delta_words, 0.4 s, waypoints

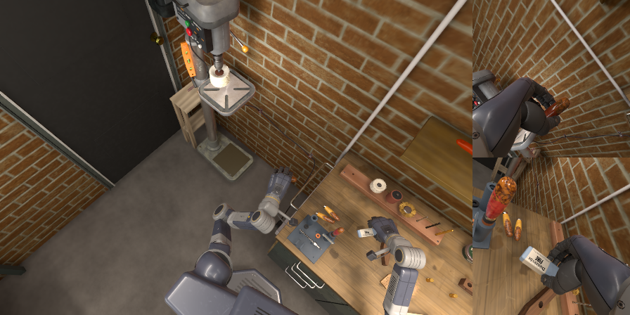R 548 1132 208, 20 98 5, -20 -1 98, 24, tips 16 26 124, 21 66 125, 4 65 126, -12 64 122, -27 62 109. L 195 1036 410, 31 71 63, -31 70 -64, 17, tips 14 -30 124, 20 -61 126, 4 -61 126, -14 -60 121, -28 -56 109. Base. Camera 1295, -1 90 43, 100 1 0

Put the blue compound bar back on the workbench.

R right 24 down 80 away 18 tipnear 5 ccw 4 tipright 1 close 15t501534487i499483494m500489496r500495499l500501500 L right 0 close 15t502467486i500519493m500510496r500504498l500499500 B500500500
